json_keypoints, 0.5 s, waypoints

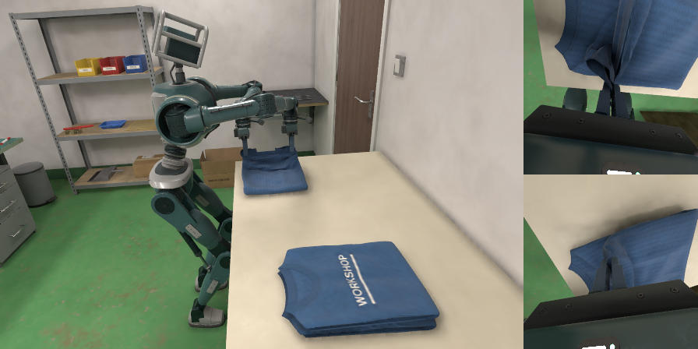R 484 39 903, 0 -17 -98, -1 -98 17, 6. L 267 36 903, 1 -16 -99, -3 -99 16, 5. Base. Camera 304 -1356 1467, 2 90 -44, 100 -5 -6
{"right": {"points": [483.4, 60.0, 1021.6, 484.0, 52.1, 901.2, 483.7, 26.4, 905.7]}, "left": {"points": [265.8, 56.1, 1021.7, 267.0, 24.2, 905.4, 267.7, 48.6, 901.3]}, "base": [0.0, 0.0, 0.000]}

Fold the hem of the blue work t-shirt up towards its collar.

{"right": {"points": [483.1, 101.1, 970.8, 484.3, 83.3, 851.4, 484.0, 57.8, 858.1]}, "left": {"points": [267.7, 96.8, 971.7, 267.9, 54.2, 858.7, 268.6, 79.6, 852.2]}, "base": [0.0, -0.1, 0.000]}
